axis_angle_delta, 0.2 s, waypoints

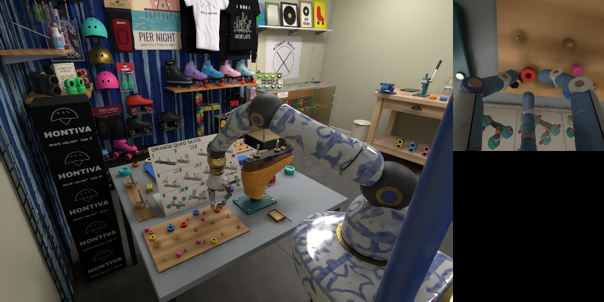R 589 159 810, -1 1 -100, 38 93 1, 33, tips 0 -25 147, 22 12 147, -21 12 147. Base. Camera -149 567 1424, 78 -48 -40, -52 -85 0

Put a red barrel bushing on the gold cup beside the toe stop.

position: 0.0 0.0 -2.0; rotation: 0.24 -0.90 0.37 0.1; gripper: 3.4; thumb: 0.0 0.1 0.0; index: 0.0 0.0 0.0; middle: 0.0 0.1 0.0
base: 0.0 0.0 0.0
